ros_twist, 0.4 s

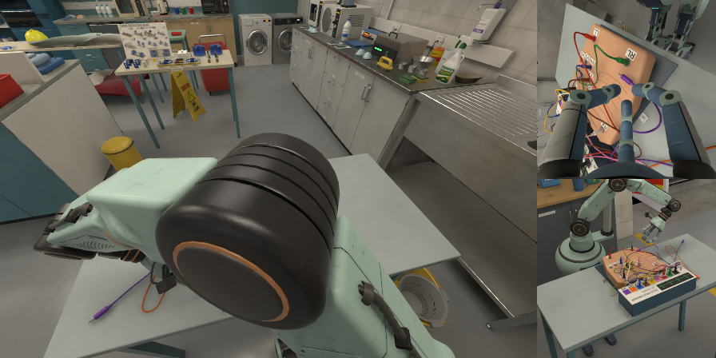R 263 273 124, -7 -71 -71, 5 70 -71, 20, tips 0 -18 146, 15 9 146, -15 9 147. Base. Head -13 46. Camera 56 192 587, 68 -16 -72, -22 -97 0

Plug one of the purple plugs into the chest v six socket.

twist: {linear: {x: -0.005, y: 0.004, z: -0.042}, angular: {x: -0.01, y: 0.00, z: 0.25}}
gripper: {position: 0.020}
thumb: {thumb_x: 0.000, thumb_y: 0.000, thumb_z: 0.000}
index: {index_x: 0.000, index_y: 0.000, index_z: 0.000}
middle: {middle_x: 0.000, middle_y: 0.000, middle_z: 0.000}
cmd_vel: {linear: {x: 0.000, y: 0.000}, angular: {z: 0.000}}
head: {pan: 0.00, tilt: 0.00}
